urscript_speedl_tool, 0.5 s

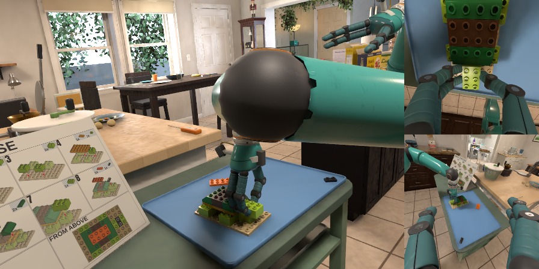R 375 9 761, -92 37 -17, -25 -19 95, 126, tips 0 -75 146, 12 74 147, -12 74 147. L 72 332 573, -4 100 -3, 69 5 72, 25, tips 0 21 144, 12 -22 146, -12 -21 146. Base. Camera 1182, -3 27 96, 99 10 0

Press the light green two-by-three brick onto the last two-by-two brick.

speedl(in_tool([0.000, 0.000, 0.000, 0.00, 0.00, 0.00]), a=5) # right
rq_move(0) # right
set_thumb([0.000, 0.000, 0.000]) # right
set_index([0.000, 0.000, 0.000]) # right
set_middle([0.000, 0.000, 0.000]) # right
speedl(in_tool([0.000, 0.000, -0.016, 0.00, 0.00, 0.00]), a=5) # left
rq_move(200) # left
set_thumb([0.000, 0.061, 0.027]) # left
set_index([0.000, -0.054, 0.020]) # left
set_middle([0.000, -0.054, 0.021]) # left
set_base([0.000, 0.000, 0.000])
